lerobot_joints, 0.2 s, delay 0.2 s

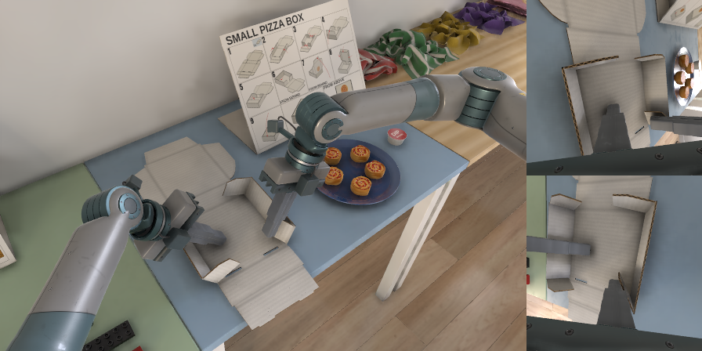R joints 84 23 -84 100 90 -72 79, 592 42 781, 2 39 -92, -5 -92 -39, 0. L joints 74 43 -77 88 111 -66 34, 653 130 757, -4 -65 -76, -5 -75 65, 0. Torso joints 518. Base. Camera 219 349 1421, 56 -43 -71, -60 -80 1
{"right_j1.pos": 84.4, "right_j2.pos": 23.1, "right_j3.pos": -84.1, "right_j4.pos": 99.9, "right_j5.pos": 89.9, "right_j6.pos": -72.1, "right_j7.pos": 79.1, "right_grip.pos": 0, "left_j1.pos": 74.4, "left_j2.pos": 43.0, "left_j3.pos": -77.2, "left_j4.pos": 88.3, "left_j5.pos": 111.3, "left_j6.pos": -66.1, "left_j7.pos": 33.5, "left_grip.pos": 0, "t1.pos": 518.5, "forward.pos": 0.0, "left.pos": 0.0, "turn_left.pos": 0.0}

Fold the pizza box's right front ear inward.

{"right_j1.pos": 83.4, "right_j2.pos": 24.4, "right_j3.pos": -83.5, "right_j4.pos": 96.1, "right_j5.pos": 90.6, "right_j6.pos": -71.8, "right_j7.pos": 73.5, "right_grip.pos": 0, "left_j1.pos": 74.0, "left_j2.pos": 42.6, "left_j3.pos": -77.8, "left_j4.pos": 88.0, "left_j5.pos": 110.7, "left_j6.pos": -65.9, "left_j7.pos": 33.7, "left_grip.pos": 0, "t1.pos": 517.7, "forward.pos": 0.1, "left.pos": 0.0, "turn_left.pos": 0.0}
